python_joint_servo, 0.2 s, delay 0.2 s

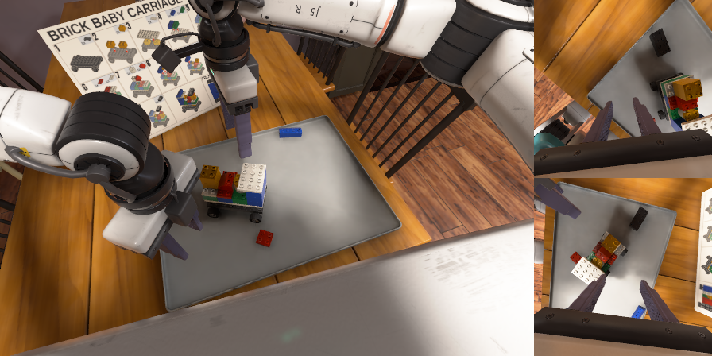R joints 87 17 -83 84 -93 96 -32, 487 -43 916, 0 0 -100, 99 16 0, 76. L joints 108 26 -113 127 -86 69 154, 313 84 870, 0 1 -100, 85 -53 -1, 44. Torso joints 333. Base. Head -14 57. Camera 138 -17 1289, 53 -13 -84, -24 -97 0
right.servo_j([1.520, 0.290, -1.448, 1.468, -1.628, 1.670, -0.561])
right.gripper.move(0.076)
left.servo_j([1.877, 0.461, -1.976, 2.212, -1.497, 1.205, 2.689])
left.gripper.move(0.044)
torso.move(0.333)
base.move(0.000, 0.000, 0.000)
head.move(-0.245, 0.994)

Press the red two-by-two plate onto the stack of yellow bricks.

right.servo_j([1.502, 0.355, -1.468, 1.408, -1.649, 1.637, -0.984])
left.servo_j([1.824, 0.135, -1.879, 1.964, -1.431, 1.228, 2.774])
